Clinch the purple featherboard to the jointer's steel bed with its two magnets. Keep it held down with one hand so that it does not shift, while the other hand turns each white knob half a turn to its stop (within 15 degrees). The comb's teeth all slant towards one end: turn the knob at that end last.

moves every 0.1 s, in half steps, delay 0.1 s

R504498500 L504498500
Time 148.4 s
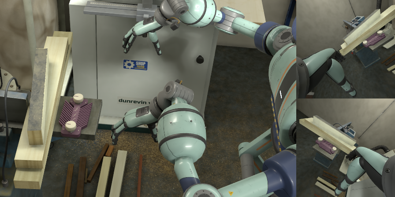C542 R510759604501600501400501508096t515488623i521606624m504606625r487607622e594750645 L506760501500600500600500493096t515512623i521394624m504394625r487393622e546730419

L504498500t507496501i500497499m500499500
Lt537474501i501491496m500491499r500496499
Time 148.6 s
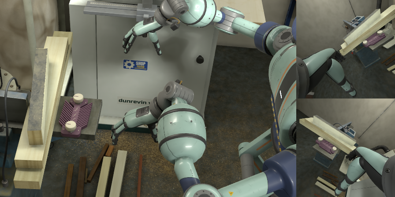C542 R510759604501600500400501508096t515488623i521606624m504606625r487607622e594750645 L506760501500600500600500493096t517511623i521394624m504394625r487393622e546730419

Lt558443487i503475486m500478495r499487495
Lt550418467i505470479m500461483r497472485
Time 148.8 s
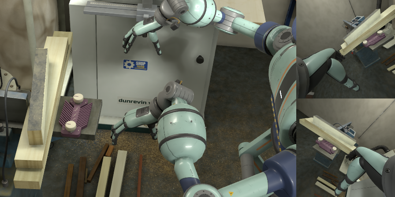C542 R510759604501600500400501508096t515488623i521606624m504606625r487607622e594750645 L506760501500600500600500493089t553488623i522385620m504383624r487388620e547730419

Lt510413453i505473478m500465479r496470480
Lt485439464i503484485r496479484
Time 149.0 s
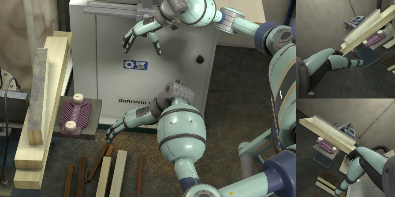C542 R510759604501600500400501508096t515488623i521606624m504606625r487607622e594750645 L506760501500600500600500493054t579429595i526366607m504355611r485366608e547730419

Lt480469481m501491491r498490490
Lt490490494r499495495
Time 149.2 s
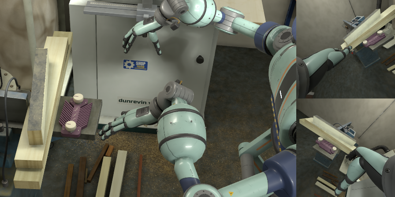C542 R510759604501600500400501508096t515488623i521606624m504606625r487607622e594750645 L506760501500600500600500493033t563401577i527358599m504348603r483358600e547730419

Lt492496499
Rm500498500 Li500499498
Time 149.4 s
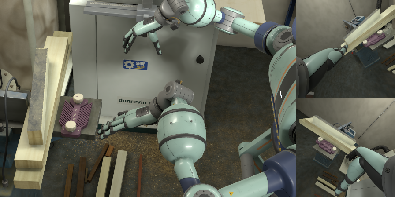C542 R510759604501600500400501508096t515488623i521606624m504606625r487607622e594750645 L506760501500600500600500493032t559398576i527357598m505346602r483355597e547730419

Ri498500500m500481499r500489501 Lt496498500
Ri496500500m500456485r500458494 Lt499499499
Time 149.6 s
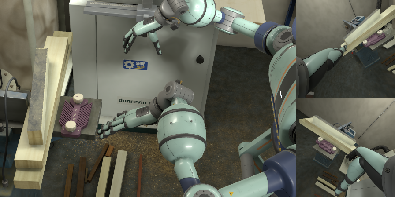C542 R510759604501600500400501508096t515488623i521606624m504601625r487604622e594750645 L506760501500600500600500493030t556397576i527358599m505346602r483355597e547730419

Ri495500500m502445462r502437467 Li500500499
Rm502459456r503450448 Li500500499
